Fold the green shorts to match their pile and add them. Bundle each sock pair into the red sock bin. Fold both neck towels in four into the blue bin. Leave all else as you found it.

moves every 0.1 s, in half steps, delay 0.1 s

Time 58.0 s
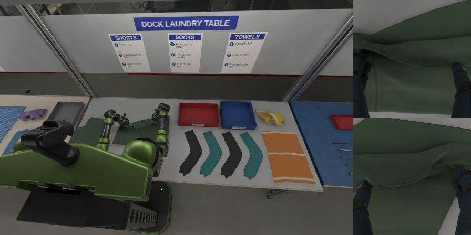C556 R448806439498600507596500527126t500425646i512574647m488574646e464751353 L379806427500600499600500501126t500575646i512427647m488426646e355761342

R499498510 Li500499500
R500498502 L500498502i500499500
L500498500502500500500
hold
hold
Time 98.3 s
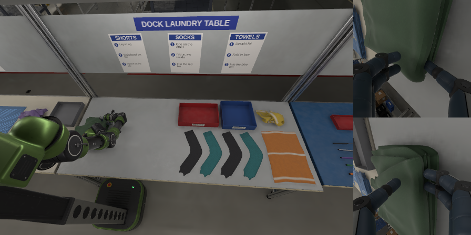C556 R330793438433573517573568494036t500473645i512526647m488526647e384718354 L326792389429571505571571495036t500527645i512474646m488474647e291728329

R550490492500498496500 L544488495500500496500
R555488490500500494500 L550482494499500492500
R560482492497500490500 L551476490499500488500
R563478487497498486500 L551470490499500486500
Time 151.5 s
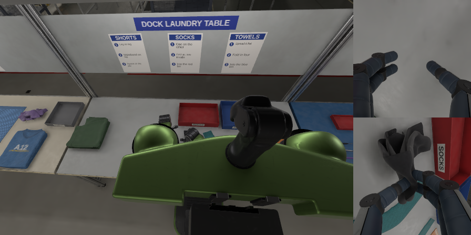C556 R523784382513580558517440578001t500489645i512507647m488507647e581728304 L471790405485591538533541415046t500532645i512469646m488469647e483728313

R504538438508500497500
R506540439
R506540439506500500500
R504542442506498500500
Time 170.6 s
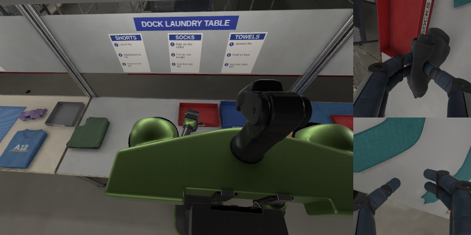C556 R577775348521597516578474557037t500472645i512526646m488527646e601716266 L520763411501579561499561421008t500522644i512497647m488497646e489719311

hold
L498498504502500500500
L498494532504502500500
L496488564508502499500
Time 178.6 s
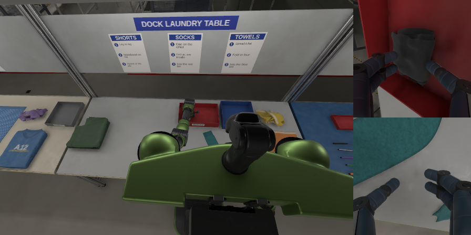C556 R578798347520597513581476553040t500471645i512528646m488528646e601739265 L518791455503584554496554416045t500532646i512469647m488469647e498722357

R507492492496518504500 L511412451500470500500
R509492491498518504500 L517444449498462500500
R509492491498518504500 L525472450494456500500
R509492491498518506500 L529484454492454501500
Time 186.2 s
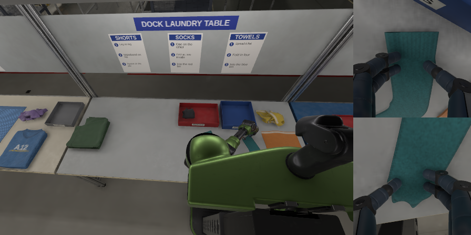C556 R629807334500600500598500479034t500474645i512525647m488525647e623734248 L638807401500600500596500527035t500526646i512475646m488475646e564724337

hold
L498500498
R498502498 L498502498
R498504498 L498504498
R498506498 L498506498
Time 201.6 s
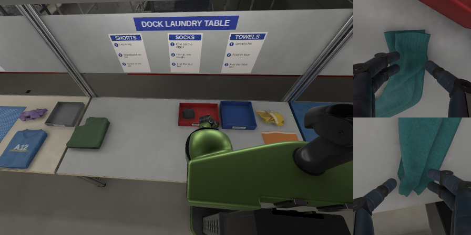C556 R550795339500600500598500479048t500466645i512532646m488532647e638732286 L562795407501600500596499528043t500531646i512470647m488470647e528729318

R500446498e498446500 L500446498e500446500
R502450498e498446500 L500450498e500446502
R502462498e498448500 L500460498e500448502
R502478498
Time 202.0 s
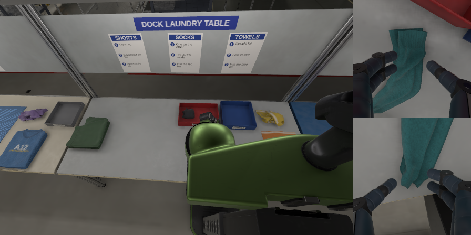C556 R550786339500600500598500479048t500466645i512532646m488532647e638723286 L562787407501600500596500528046t500532646i512469647m488468646e528721318

hold
hold
hold
R509498509500486500500t500501500m500499500 L482496497500514506500
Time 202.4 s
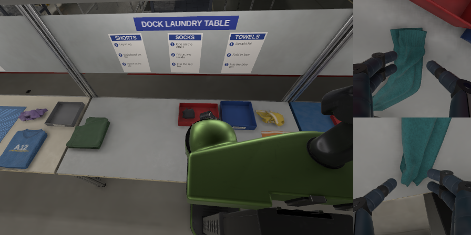C556 R550785339500600500598500479048t500466645i512532646m488532647e638721286 L562786407501600500596500528046t500532646i512469647m488468646e528718319

R519500519500472500500t500504500i500497500m500496500 L464498495499526510500
R526500528500460500500t500502500i500499500m500498500 L447498494499536514500
R528502530500456500500t500500501m500501500 L441498494499538514500
R526502530500454500500t500499500m500501500 L441498494499540516500
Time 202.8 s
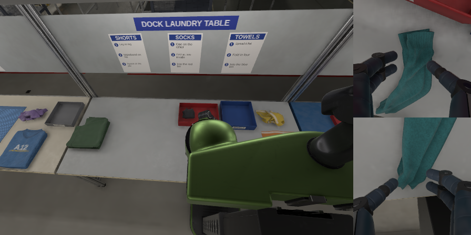C556 R553786343500600500600500497044t500469645i512530646m488530647e636721287 L555786407494600500599506512047t500532646i512469647m488468646e528718320

R526502530500454500500m500501500 L441498494499540516500
R524504528500454500500 L443498492499540516500
R524504528500454500500 L445498492499540516500
R522506526500454500500 L445498492501540516500
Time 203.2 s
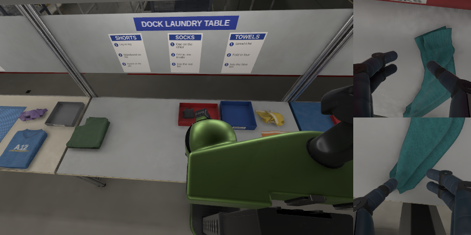C556 R557787348500600500597500522045t500468645i512530646m488531647e634721289 L546786406486599502598514489047t500532646i512469647m488468646e527718321

R520508527500454500500 L445498492503542514500
R518508525498454500500 L447500492503542514500
R518510525498454500500 L447500490503540514500
R516510523500454500500 L449500492503540514500
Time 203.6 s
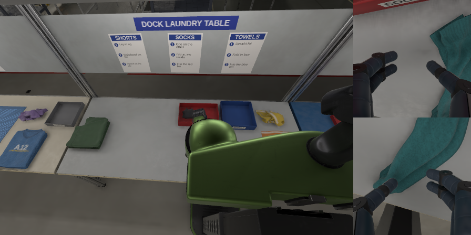C556 R560788352500600500588500547046t500468645i512530646m488531647e630721294 L536786405479598508592522467047t500532646i512469647m488468646e526718321

R514512523500454500500 L449500492505540512500
R512512521500454500500 L451500492505542512500
R510512521500454500500 L451502492505542510500
R508514522500454500500 L451504492507542510500
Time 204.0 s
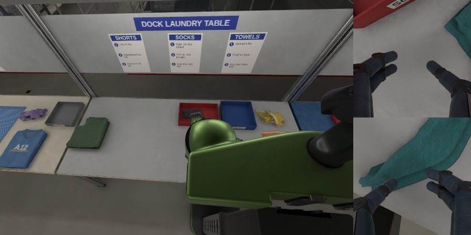C556 R562790356499600500573501568046t500468645i512530646m488531647e626720300 L528786404476596516580529448047t500532646i512469647m488468646e525719319

R506516522500454498500 L451506492507542510500
R503522520500456498500 L453506491507540510500
R503528520500456500500 L453506491507540510500
R503540518500456500500 L455508491507540508500
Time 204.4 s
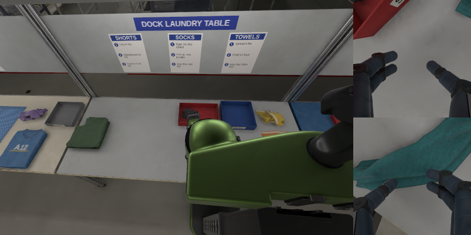C556 R563794360500600500553500585046t500468645i512530646m488531647e622718306 L520787404477594525565534432047t500532646i512469647m488468646e524719316

R503550516500454500500 L455510491509542507500
R501556514500454500500 L457510491509542507500
R501558512500456500500 L459508493508540505500
R501542508500468500500 L471506494504528504500
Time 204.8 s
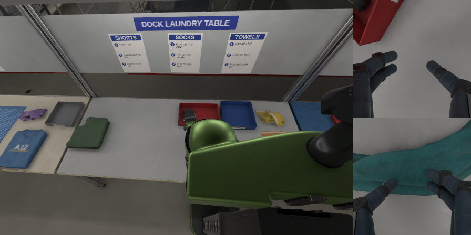C556 R563803363500600499530501595046t500468645i512530646m488531647e616716314 L513789403481592535546540420047t500532646i512469647m488468646e523720312

L484502495502516502500
hold
hold
hold
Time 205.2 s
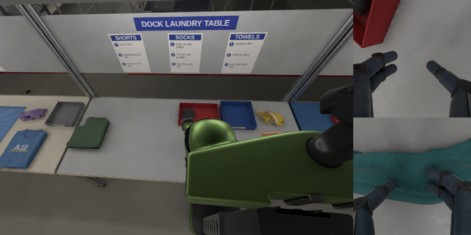C556 R563806363500600499523501597046t500468645i512530646m488531647e614714317 L511790403483591537540541418047t500532646i512469647m488468646e523720311

hold
hold
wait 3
R508502497502502500500 L502496498
R512506497502504500500
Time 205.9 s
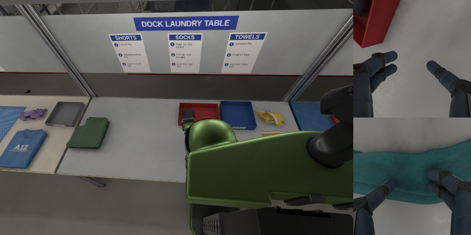C556 R563806363500600499523501597046t500468645i512530646m488531647e614714317 L511789403483591537540541418047t500532646i512469647m488468646e523720311

hold
R506504500
hold
hold
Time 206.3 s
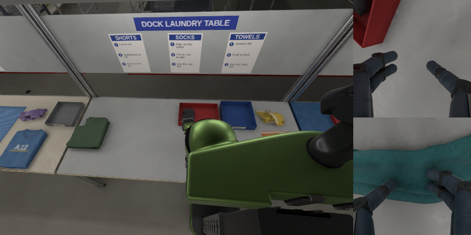C556 R565807363500600500524500597046t500468645i512530646m488531647e614715316 L511789403483591537540541418047t500532646i512469647m488468646e523720311

hold
R502498498
R502500498
R502502498
R502506498
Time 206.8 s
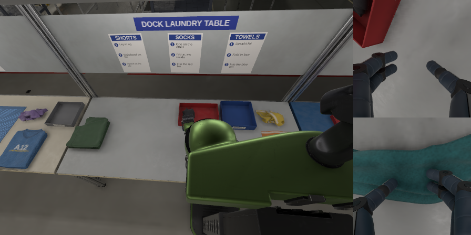C556 R565807363500600500524500597046t500468645i512530646m488531647e614715316 L511789403483591537540541418047t500532646i512469647m488468646e523720311

R502506498
R502506498
R502506498
R502506498i500501500
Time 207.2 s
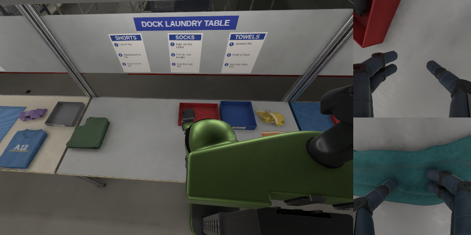C556 R565808363500600500524500597045t500468645i512530646m488531646e614714317 L511789403483591537540541418047t500532646i512469647m488468646e523720311

hold
Ri500501501
hold
Rt500500501i500502501m500501501
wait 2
Rt500502500i500499500m500499500
Rt500506500i500495500m500495500
hold
Rt500506500i500495500m500495500
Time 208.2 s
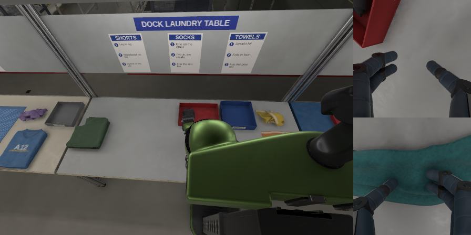C556 R564808364500600500524500597041t500471646i512528647m488529647e614714317 L511789403483591537540541418047t500532646i512469647m488468646e523720311

Rt500506500i500495500m500495500
Rt500506500i500495500m500495500
Rt500505500i500495500m500495500
Rt500505500i500495500m500496500
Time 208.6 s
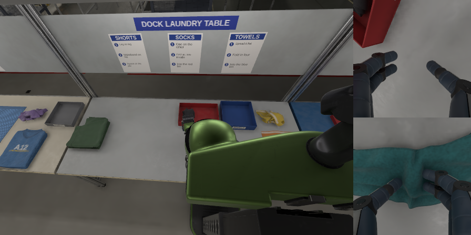C556 R564808364500600500524500597029t500477646i512523646m488523646e614714317 L511789403483591537540541418047t500532646i512469647m488468646e523720311

Rt500505500i500495500m500496500
Rt500505500i500495500m500496500
Rt500505500i500495500m500496500
Rt500505500i500495500m500496500
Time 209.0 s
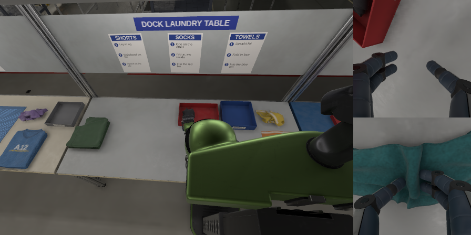C556 R564808364500600500524500597019t500483645i512518646m488519646e614714317 L511789403483591537540541418047t500532646i512469647m488468646e523720311

Rt500505500i500495500m500496500
Rt500505500i500495500m500496500
Rt500505500i500495500
Rt500505500i500495500m500496501
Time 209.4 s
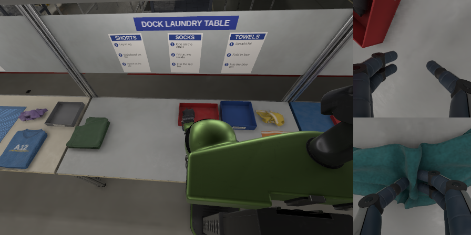C556 R564808364500600500524500597009t500488645i512513647m488514646e614714317 L511789403483591537540541418047t500532646i512469647m488468646e523720311

Rt500505500i500495500
R502506496t500505500i500494500m500496500
Rt500500499i500494500m500494500
Rt500500499i500498499
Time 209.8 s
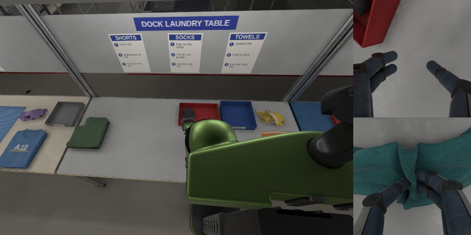C556 R564808364500600500524500597004t500490646i512510648m488512647e614714317 L511789403483591537540541418047t500532646i512469647m488468646e523720311

R504506496m500494499
Rm500493499
Rt500507497i500493497m500494497
Rt500516492i500486494m500487494
Rt500524486i500480490m500481490
Rt500524486i500479490
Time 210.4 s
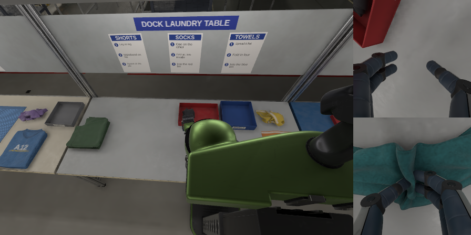C556 R564808364500600500524500597001t500490645i512508646m488508646e614714317 L511789403483591537540541418047t500532646i512469647m488468646e523720311

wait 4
R502506496
hold
hold
R504504496
hold
hold
R504506496
hold
hold
hold
R502474504508500497500
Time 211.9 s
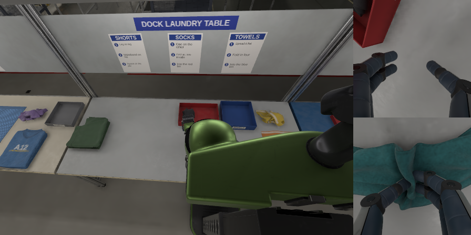C556 R564808364500600500524500597000t500491645i512508646m488508646e614714317 L511789403483591537540541418047t500532646i512469647m488468646e523720311

R503448510514500497500
R499426520522500494500
R500418528524500494500 L502498498
R499422538527500492500
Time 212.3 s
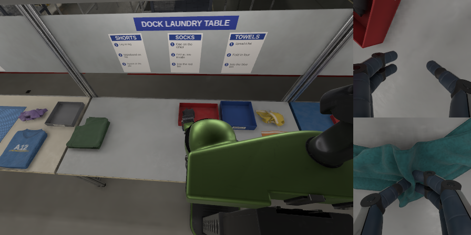C556 R564799367503599510524490596000t500491645i512508646m488508646e617717312 L511789403483591537540541418047t500532646i512469647m488468646e523720311

R497426546527500492500
R496432556530502494500
R497438562530502494500
R497444568528500494500
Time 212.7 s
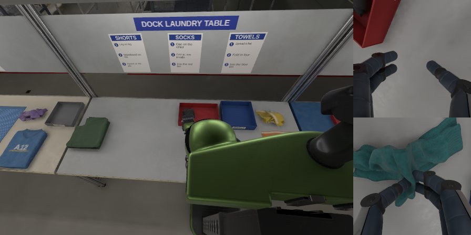C556 R564787376506596525524474593000t500491644i512508646m488508646e617717310 L511789403483591537540541418047t500532646i512469647m488468646e523720311

R495446571527500492500
R495450575526500494500
R496456577522500494500
R496460579520500495500
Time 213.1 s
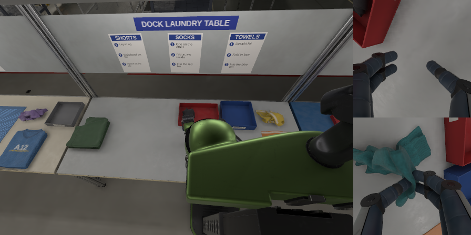C556 R563779388510592539523460589000t500491644i512508646m488508646e615715314 L511789403483591537540541418047t500532646i512469647m488468646e523720311

R496464581518500495500
R496468583518500497500
R496472583516500497500
R496474585514500497500t500523487
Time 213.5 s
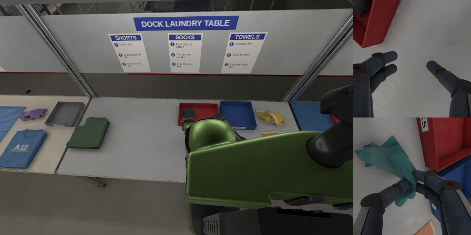C556 R562774402512587547522451585000t500491644i512508646m488508646e611712321 L511789403483591537540541418047t500532646i512469647m488468646e523720311

R498478580510500497500
R498486558
R500492532504500500500
hold
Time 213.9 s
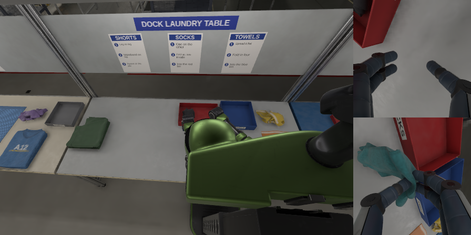C556 R562771413513585551521448583000t500491644i512508646m488508646e607708328 L511789403483591537540541418047t500532646i512469647m488468646e523720311

hold
hold
hold
hold
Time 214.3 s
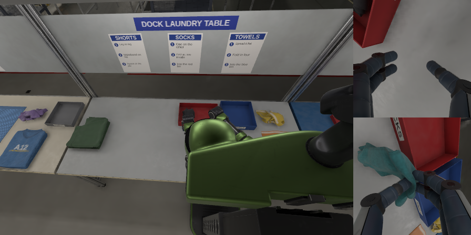C556 R562771414513585551521447582000t500491644i512508646m488508646e607708328 L511789403483591537540541418047t500532646i512469647m488468646e523720311

hold
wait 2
R502498474
R502500452
R503504432502498500500
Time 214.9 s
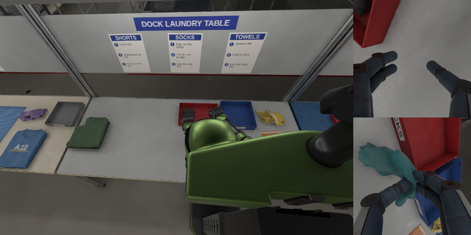C556 R562771411513585551521447582000t500491644i512508646m488508646e608709326 L511789403483591537540541418047t500532646i512469647m488468646e523720311

R503506428
R505510425504500500500
R503512428504500500500
R505518427504500500500
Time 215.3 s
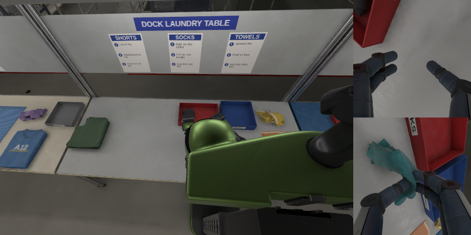C556 R562773399513584553520446581000t500491644i512508646m488508646e612714316 L511789403483591537540541418047t500532646i512469647m488468646e523720311

R503522430506500500500
R503528432506500498500
R503532434506500498500
R503534434506500498500
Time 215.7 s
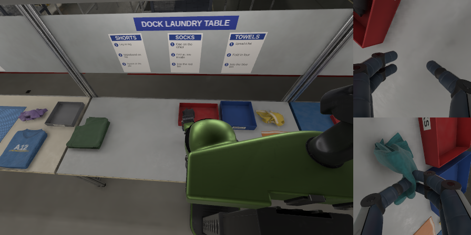C556 R562777388514582555520443580000t500491644i512508646m488508646e616717308 L511789403483591537540541418047t500532646i512469647m488468646e523720311

R505534433506500500500
R503536436508500499500
R505538437508500499500
R503540438508500499500
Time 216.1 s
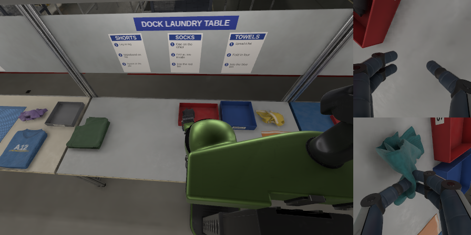C556 R563782379515580558519440578000t500491644i512508646m488508647e620719302 L511789403483591537540541418047t500532646i512469647m488468646e523720311

R505542437508500499500
R504542440506500500500
R504544440506500498500
R504542442
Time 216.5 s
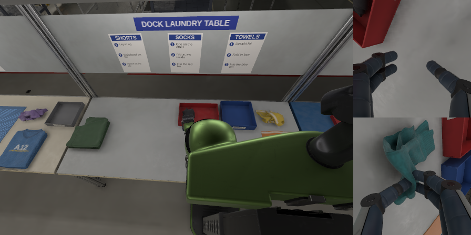C556 R563790369515577562519437575000t500491644i512508646m488508647e625720295 L511789403483591537540541418047t500532646i512469647m488468646e523720312

R504544440506500500500
R504544442
R504546440504498500500
R502544442504498500500
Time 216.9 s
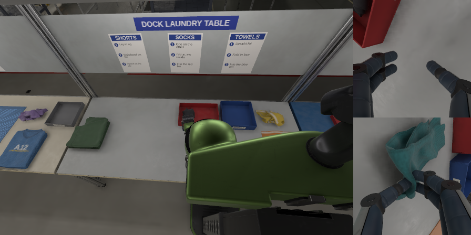C556 R563797359516575564519434573000t500491644i512508646m488508647e628721292 L511789403483591537540541418047t500532646i512469647m488468646e523720312

R502542446
R503532460502500500500
hold
hold
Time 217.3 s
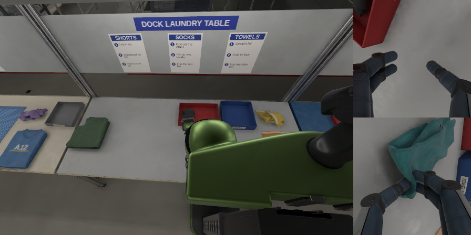C556 R564803352516574565518433572000t500491644i512508646m488508647e630721291 L511789403483591537540541418047t500532646i512469647m488468646e523720312

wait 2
Rt500522488i500481491
Rt500513492i500489494m500489494
Rt500496499i500506499m500505499
Rt500483501i500517500m500516500
Rt500481502i500519500m500518500
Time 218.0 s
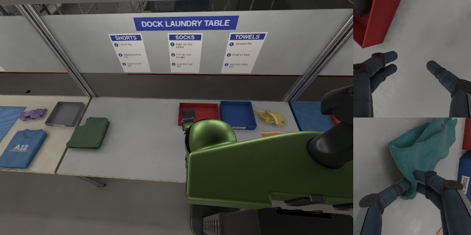C556 R564803352516574565518433572010t500486644i512513646m488513646e630721291 L511789403483591537540541418047t500532646i512469647m488468646e523720312

Rt500484502i500515501m500515501
Rt500494500i500506500m500507500
Rt500499500m500502500
hold
hold
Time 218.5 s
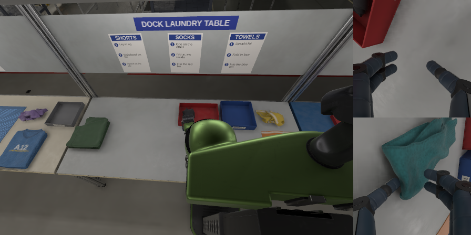C556 R564803352516574565518433572037t500472645i512527646m488527646e630721291 L511789403483591537540541418047t500532646i512469647m488468646e523720312

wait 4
R502498494
R502494472
R504486448
R513474435500504500500
R525464434496508500500
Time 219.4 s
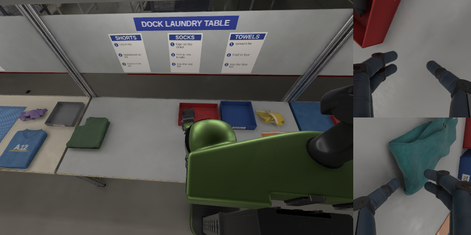C556 R564801346516574565518433572037t500472645i512527646m488527646e633721289 L511789403483591537540541418047t500532646i512469647m488468646e523720312

R540454447494512502500
R553452458490516503500
R564452473488520503500
R569456483484524505500
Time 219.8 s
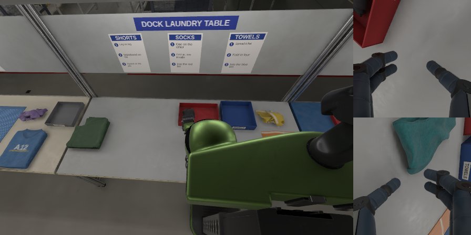C556 R571794338520578560525437574037t500472645i512527646m488527646e642721285 L511789403483591537540541418047t500532646i512469647m488468646e523720312

R574458491484526505500
R576460494484528507500
R578462498484528507500
R578466502483530509500
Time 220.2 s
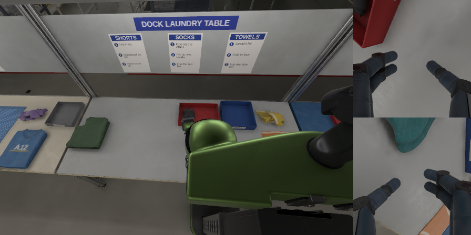C556 R584788337525584549539445574037t500472645i512527646m488527646e650719279 L511789403483591537540541418047t500532646i512469647m488468646e523720312

R581468506483530509500
R581472508483532511500
R581474512483532511500
R581478516483534513500
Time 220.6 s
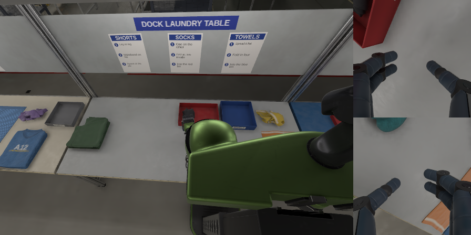C556 R597783338526590535555456571037t500472645i512527646m488527646e652718270 L511789403483591537540541418047t500532646i512469647m488468646e523720312

R582482520485534513500
R580484524485534515500
R580488528485534515500
R576490531487532515500
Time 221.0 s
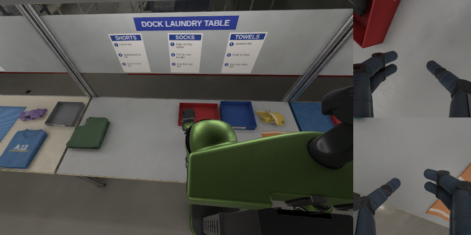C556 R610780342523595521571468563037t500472645i512527646m488527646e646717263 L511789403483591537540541418047t500532646i512469647m488468646e523720312

R556494524491522511500
hold
hold
hold
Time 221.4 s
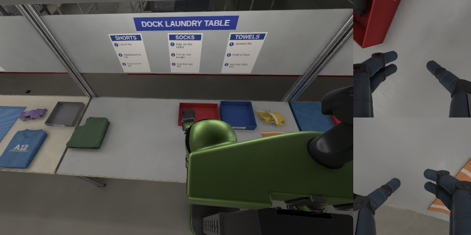C556 R617780345520597515578475557037t500472645i512527646m488527646e641717263 L511789403482591537540541418047t500532646i512469647m488468646e523720312

hold
hold
L527500484500502500500t500508500i500492500m500493500
R500500498 L554500468500504500500
L575500454498508500500m500494500
